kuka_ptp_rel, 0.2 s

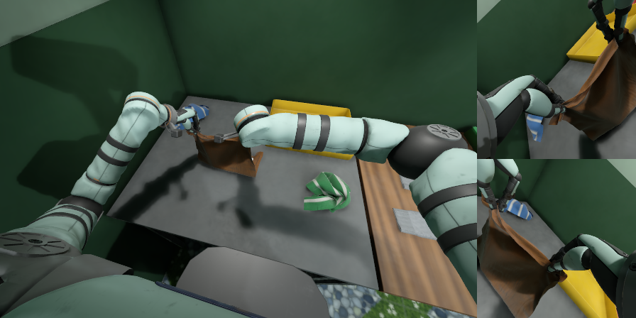R joints 86 20 -77 95 62 -89 115, 496 116 966, 11 13 -98, 97 21 14, 0, tips 12 34 106, 17 43 106, 2 41 106. L joints 22 43 -1 118 73 -93 46, 497 278 956, 11 -13 -98, -97 20 -14, 0, tips 12 -34 105, 18 -43 106, 3 -41 104. Torso joints 265. Base. Head 14 49. Camera 121 21 1382, 56 16 -81, 25 -97 -2

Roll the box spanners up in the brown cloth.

R: PTP_REL {A1 0.65, A2 0.09, A3 -0.03, A4 -0.41, A5 0.54, A6 0.39, A7 -0.33}
R: GRIP(0.2)
L: PTP_REL {A1 0.58, A2 0.16, A3 -0.06, A4 -0.32, A5 0.35, A6 -0.27, A7 0.19}
